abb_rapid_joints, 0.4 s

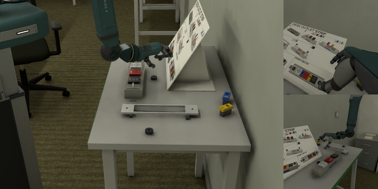R joints -78 72 102 -68 25, 166 619 978, -12 66 -74, 50 69 52, 44, tips 15 7 124, 15 87 125, 7 44 74. Torso joints 865. Base. Camera 1156 -211 1536, -71 52 -48, 60 80 -2
MoveAbsJ [-77.7,72.2,101.6,-67.7,25.4], vmax, fine, tool0;
g_MoveTo 43.7;
Set_thumb [14.7,6.7,124.2];
Set_index [14.6,87.1,125.3];
Set_middle [6.5,43.7,74.0];
Set_torso [865.0];
Set_base [0.0,0.0,0.0];

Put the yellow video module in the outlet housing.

MoveAbsJ [-69.9,70.8,95.2,-64.5,-0.6], vmax, fine, tool0;
g_MoveTo 44.1;
Set_thumb [14.6,6.8,124.3];
Set_index [14.3,87.7,125.2];
Set_middle [6.5,43.9,73.3];
Set_base [0.3,0.0,0.0];
